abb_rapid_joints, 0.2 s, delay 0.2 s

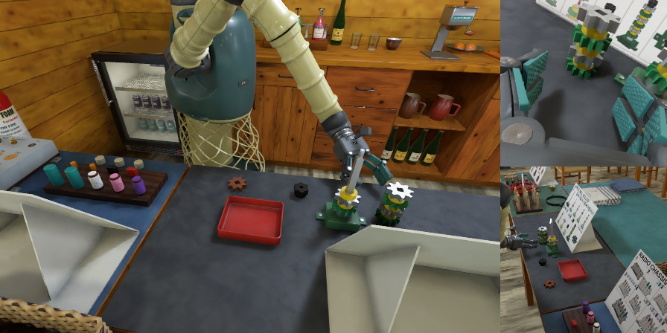R joints 126 7 25 103 -135 -65 -39, 920 -155 50, 85 -41 -34, -43 -90 0, 87. Torso joints 480. Camera 1096 -759 500, -60 53 -60, 66 75 0
MoveAbsJ [126.0,7.3,25.4,102.8,-135.0,-65.0,-38.6], vmax, fine, tool0;
g_MoveTo 86.8;
Set_torso [479.5];

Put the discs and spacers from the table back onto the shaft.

MoveAbsJ [123.4,8.0,24.1,96.9,-136.2,-61.1,-40.7], vmax, fine, tool0;
g_MoveTo 80.8;
